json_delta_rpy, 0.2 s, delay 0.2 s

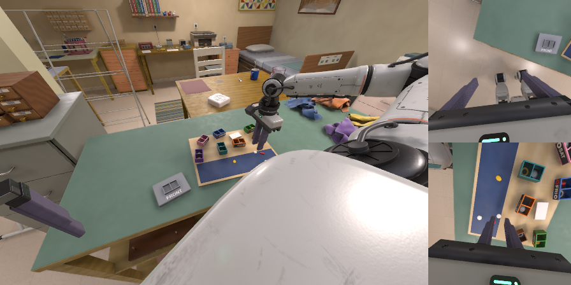R 282 -525 61, 0 -1 -100, 88 -48 0, 28. L 350 106 225, 0 0 -100, 0 -100 0, 128. Base. Head -48 43. Camera 125 -61 496, 48 -54 -68, -75 -66 0

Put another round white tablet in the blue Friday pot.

{}
